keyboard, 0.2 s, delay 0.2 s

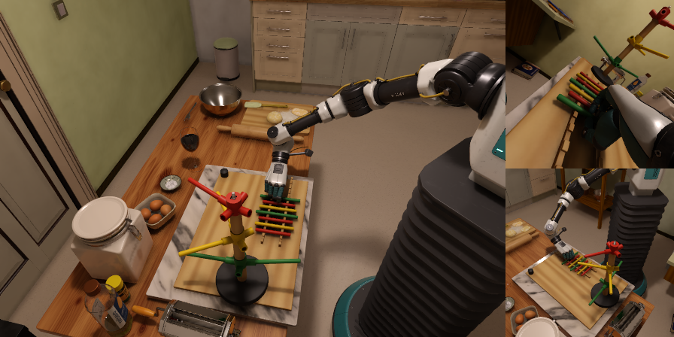R 70 928 810, -7 94 -33, -20 -34 -92, 2, tips 17 34 106, 18 58 108, 6 43 74, -10 40 66, -21 39 59. Base. Camera 1712, -2 69 73, 100 3 0

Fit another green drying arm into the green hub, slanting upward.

> r6 w1 x2 thumb -1 1 0 index 1 -2 0 middle 0 0 -2 ring 0 0 -2 little 0 0 -1
